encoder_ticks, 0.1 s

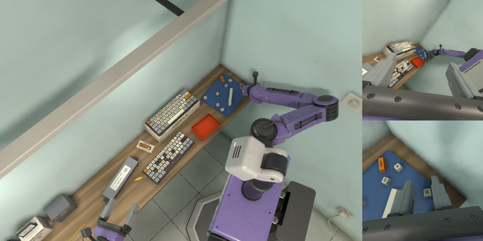R joints 86 138 55 120 1 40 78, 219 -674 52, 41 -60 -68, -82 -57 0, 34. L joints 139 88 44 116 152 70 -77, 432 206 385, 7 -99 -14, -90 -13 41, 94. Torso joints 825. Base. Camera 157 264 1376, 20 -40 -89, -91 -41 -3
3031,3614,2674,3412,2055,2501,2931,34,3632,3055,2552,3363,3780,2849,1168,94,825,0,0,2048

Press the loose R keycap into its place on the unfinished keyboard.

3037,3610,2658,3396,2041,2484,2947,34,3631,3055,2551,3363,3780,2849,1167,94,825,0,0,2048
